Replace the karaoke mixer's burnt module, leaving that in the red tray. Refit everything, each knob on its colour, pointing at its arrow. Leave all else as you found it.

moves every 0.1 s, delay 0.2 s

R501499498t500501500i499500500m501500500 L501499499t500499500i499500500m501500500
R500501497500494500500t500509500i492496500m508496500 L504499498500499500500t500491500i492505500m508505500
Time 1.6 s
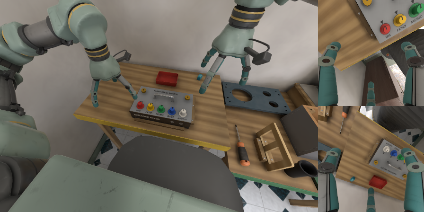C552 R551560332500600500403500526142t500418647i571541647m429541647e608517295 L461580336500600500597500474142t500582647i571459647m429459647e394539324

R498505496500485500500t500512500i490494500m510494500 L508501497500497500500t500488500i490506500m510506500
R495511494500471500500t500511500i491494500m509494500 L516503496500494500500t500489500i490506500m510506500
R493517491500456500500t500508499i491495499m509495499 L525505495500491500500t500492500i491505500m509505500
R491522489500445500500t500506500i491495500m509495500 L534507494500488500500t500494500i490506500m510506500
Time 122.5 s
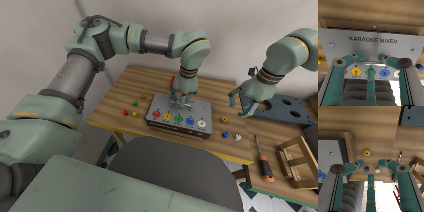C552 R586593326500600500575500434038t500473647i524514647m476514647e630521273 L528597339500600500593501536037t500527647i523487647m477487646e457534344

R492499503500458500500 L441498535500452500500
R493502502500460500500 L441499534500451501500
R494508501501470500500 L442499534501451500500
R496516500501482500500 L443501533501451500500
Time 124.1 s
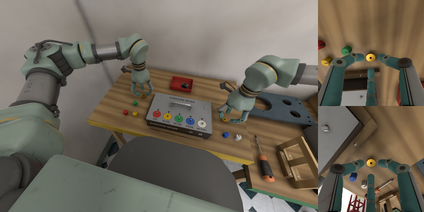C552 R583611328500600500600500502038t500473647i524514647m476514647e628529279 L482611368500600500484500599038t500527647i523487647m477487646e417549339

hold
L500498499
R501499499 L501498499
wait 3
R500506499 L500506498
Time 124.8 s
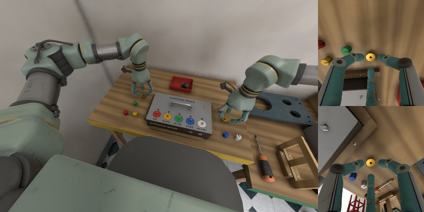C552 R583611328500600500600500502038t500473647i524514647m476514647e628529279 L482611368500600500485500599038t500527647i523487647m477487646e418549339

R500514499t500505500i496498500m504498500 L501513497t500496500i496502500m503502500
R500520499i495497500m505497500 L501519497t500495500m504502500
R500520499t500506500i495497500m505497500 L501519499t500495500i496502500
R500514499t500505500i495497500m505497500 L500513499t500495500i496502500m504502500
Rt500505500i495497500m505497500 Lt500495500i496502500m504502500
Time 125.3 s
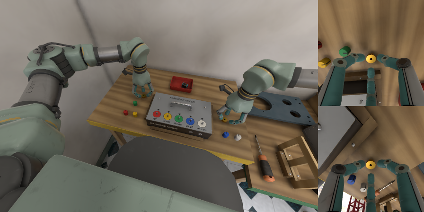C552 R583614328500600500600500502034t500476647i522513647m478513647e628531280 L482614367500600500485500599034t500525647i522488647m478487646e418552339

Rt500506500i495497500m505497500 Lt500495500i496502500m504502500
Rt500501499i499499499m502499499 Lt500501500i500500499m504502500
Rt500505497i493496496m507495496 Lt500499499i498501499m501501500
Rt500510494i486492492m513492492 Lt500493497i492505496m506504497
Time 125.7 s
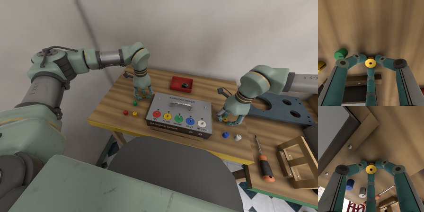C552 R583618328500600500600500502023t500482647i517510647m483510648e628533281 L483619367500600500485500599023t500519647i518490647m483490647e418554339

Rt500514493i483490490m517490490 Lt500488495i486508494m511507494
R500497499t500513494 L499497499i488507494
R500488499i484491491m516490491 L499488499t500491496
R499475499 L500476499
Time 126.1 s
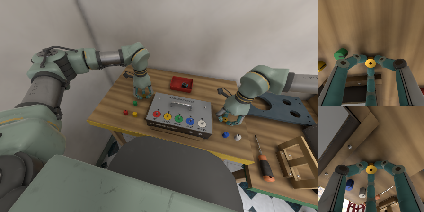C552 R583619328500600500600500502020t500483646i516509646m484509646e628534281 L482619367500600500485500599021t500518646i516490646m484491646e418554339

R497458500 L502458498
R493448501 L506447494
R480447506 L518447486
R465456512 L530457476
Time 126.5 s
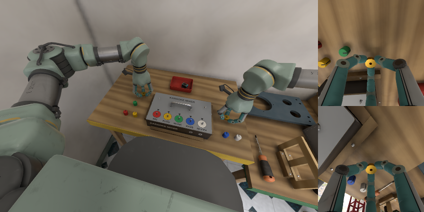C552 R583612328500600500600500502020t500483646i516509646m484509646e628530279 L482612367500600500485500599020t500517646i516490646m484491646e418550339

R452472517 L542474469
R447486520 L546487466
R452496517 L541496469
R462499513 L532498476
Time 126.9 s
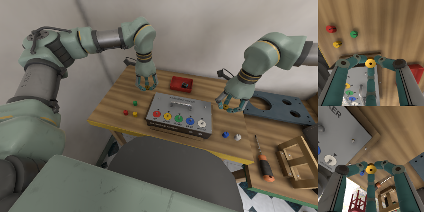C552 R573596332500600500600500503020t500483646i516509646m484509646e622521284 L491597361500600500485500599020t500517646i516490646m484491646e424541341

R478499506 L518498485
R490498502
L502499497500500499500
hold
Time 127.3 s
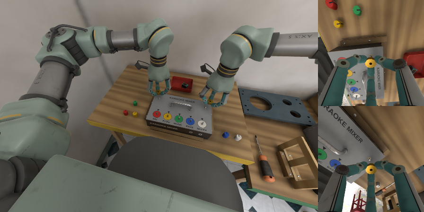C552 R559596337500600500600500502020t500483646i516509646m484509646e611520293 L503596352499600500485500599020t500517646i516490646m484491646e434541343

hold
R499506499 L500505500
R499513500 L500511500
R499516499 L500514500
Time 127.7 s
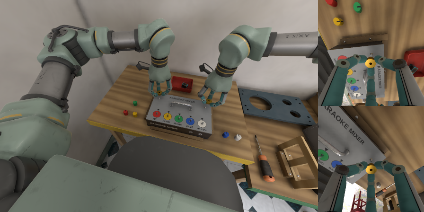C552 R558596338500600500600500502020t500483646i516509646m484509646e611520294 L504596351500600500485500599020t500517646i516490646m484491646e434541343

R500514500 L500513500
R500511499 L500511499
R500510499501502500500 L500510499500502500500i490507495m511506494
R500507499501514500500 L500506499500514500500
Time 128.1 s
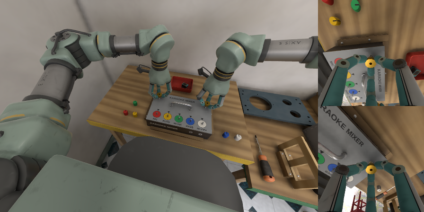C552 R558600338500600500600500502020t500483646i516509646m484509646e611523295 L504600352500600500485500599020t500517646i516490646m484491646e434544343

R500503499501529500500 L500502499500530500500
R500500499500548500500 L500499499500549499500
R500499499500561500500e500505502 L500499499500562499500
R500499499500569500500 L500499499500569500500
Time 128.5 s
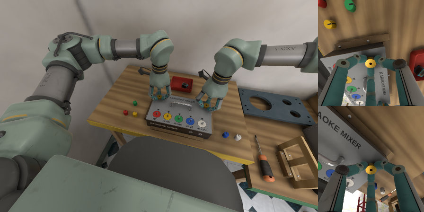C552 R558603338500600501599500488020t500483646i516509646m484509646e611525295 L504603352500600500499500600020t500517646i516491646m484491646e434545343

R500499499500572500500 L500498499501572500500t500491496i489508495m512507494
R500500499500573500500 L500499499500572500500t500489496i487509494m514508493
R500499499500573500500i483492491m515489491 L499499500500573500500t500488495i486509493m515509492
R499499499500572500500 L499499500500572500500t500487494i485510492m516509491
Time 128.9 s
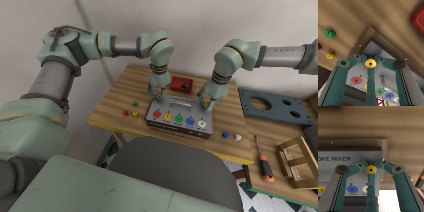C552 R558604338500600500571500430020t500483646i516509646m485509646e612527296 L504604352500600500562500579020t500517646i516490646m484491646e435540343

R499499499500572500500 L499499500500573500500
R499500499500572500500 L500498500500572500500
R499500499500573500500 L500499500500573500500
R499499499500573500500 L499499500500572500500
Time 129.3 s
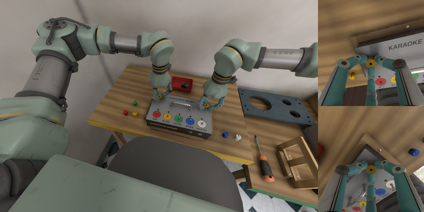C552 R558604338500600500481500402020t500483646i516509646m484509646e613531296 L504604352500600499600500492020t500517646i515491646m484491646e435535343

R499499499500572500500 L499499500500573500500
R499499499500572500500 L500499500500573500500
R499500500500572500500 L500499500500573500500
R499500500500572500500 L500499500500572500500
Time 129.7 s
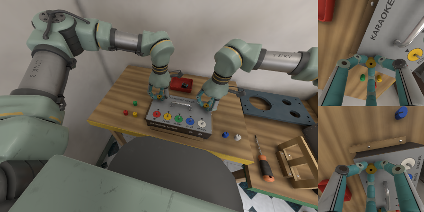C552 R558604338500600500412500452020t500482646i516509646m484509646e614535296 L504604352499600500558500419020t500518647i515491646m484492646e436531342

R499499500500571500500 L500499500500571500500
R499499500500562500500e499510502 L500499500500563500500
R499499500500551500500 L500499500500551500500
R499499500500531500500 L500499500500531500500
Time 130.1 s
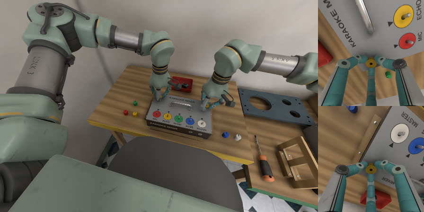C552 R558604338500600500407500536020t500482646i516509646m484509646e615541297 L504604352499600500475500403020t500518647i515491646m484492646e437527341

R499499500500515500500i484493492m514490492 L500499500500515500500
hold
hold
hold
